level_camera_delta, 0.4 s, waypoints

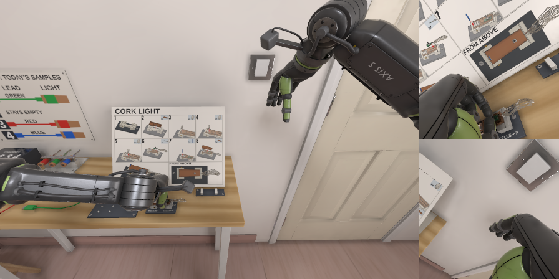R 194 167 441, 0 100 0, -2 0 100, 96, tips 15 -12 123, 21 106 124, 4 106 125, -13 107 122, -28 104 102. L -148 452 356, -1 100 9, 13 9 -99, 0, tips 17 -37 106, 19 -52 107, 6 -43 69, -10 -41 60, -22 -40 55. Base. Camera 1275, 0 52 86, 100 0 0

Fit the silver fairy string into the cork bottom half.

R500500500t500500500 L500501499499499501501t500498499i500502499m500500500r500500500l500500500 B500500500
